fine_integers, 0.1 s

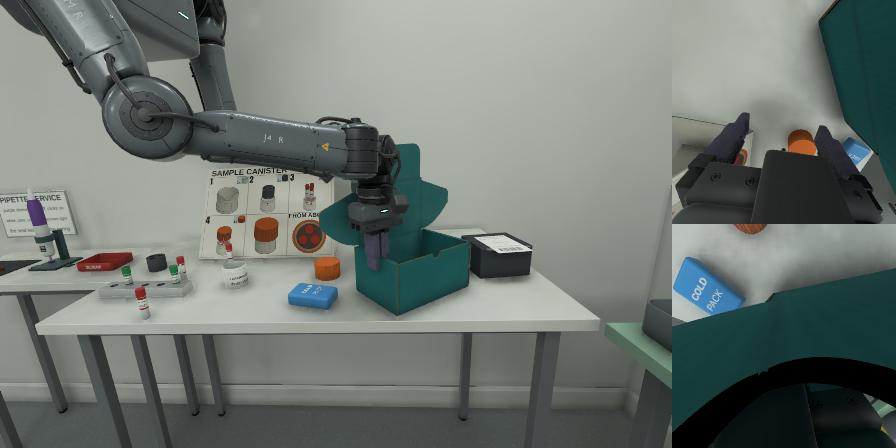R 458 -40 93, 0 0 -100, 82 58 0, 9. L 432 167 114, 0 0 -100, 0 -100 0, 94. Base. Camera 437 -632 330, -9 96 -25, 100 8 -6
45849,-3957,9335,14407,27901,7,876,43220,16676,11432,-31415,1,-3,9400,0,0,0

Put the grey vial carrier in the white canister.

47665,-4272,9365,12288,28901,2,618,43218,16685,11432,-31416,0,2,9400,-2,0,0
